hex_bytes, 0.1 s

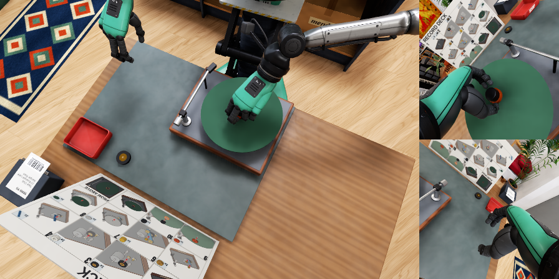R -240 538 436, 0 100 1, -46 0 -89, 52, tips 15 13 125, 24 80 126, 7 80 125, -10 40 66, -21 39 60. L 50 611 279, -2 100 -1, 72 2 69, 44, tips 15 -18 124, 24 -77 125, 6 -76 125, -10 -40 66, -22 -39 59. Base. Camera 1588, -6 95 30, 100 6 0

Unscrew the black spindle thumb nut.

8008008008008008007568008008008008008008008008008008008008008008007F87F67FA80080080083C800800800800800800800800800800800800800800800800800800
